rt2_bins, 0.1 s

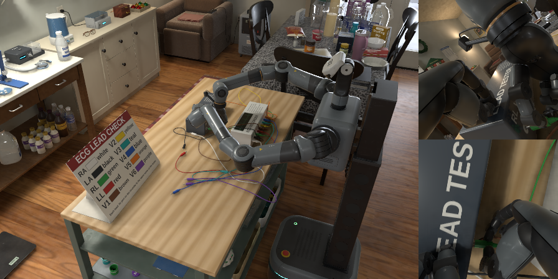R 648 -33 33, 23 65 -72, -35 -64 -69, 0, tips 17 33 107, 25 54 109, 6 45 63, -14 43 56. L 710 -33 98, 22 -48 -85, -35 78 -53, 0, tips 16 -46 120, 24 -52 125, 6 -51 125, -13 -48 121. Base. Camera -14 1496 1129, 33 -75 -57, -91 -40 0

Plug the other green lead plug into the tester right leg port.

0 128 128 128 128 128 128 255 128 128 128 128 128 128 128 128 128 128 128 128 128 128 128 128 128 128 255 128 128 128 128 128 128 128 128 128 128 128 128 128 128 128
